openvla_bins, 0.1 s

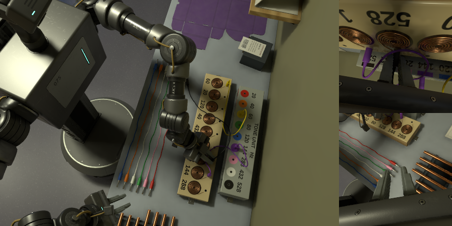R -149 290 880, 58 -4 81, 50 81 -31, 22. L 166 186 1082, 65 58 49, 49 -81 31, 12. Base. Camera 1138, 0 -36 -93

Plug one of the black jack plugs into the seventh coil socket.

128 128 128 128 128 128 51 128 128 129 128 128 128 51 128 128 128
